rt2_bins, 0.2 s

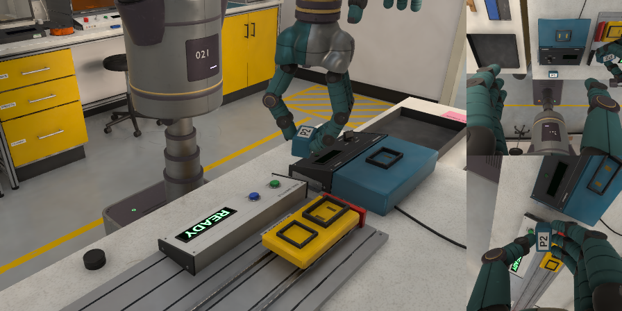R 775 -255 177, -2 0 -100, 91 40 -1, 35, tips 0 -34 231, 37 29 234, 0 29 234, -37 28 234. L 751 55 396, 0 0 -100, 0 -100 0, 202, tips 0 120 232, 37 -117 234, 0 -117 234, -37 -117 234. Camera 1235 -945 558, -62 63 -47, 72 70 -1

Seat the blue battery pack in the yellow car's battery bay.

0 155 110 128 128 128 100 230 128 128 128 128 128 128 128 128 128 128 128 128 128 128 128 128 128 128 0 128 128 128 128 128 128 128 128 128 128 128 128
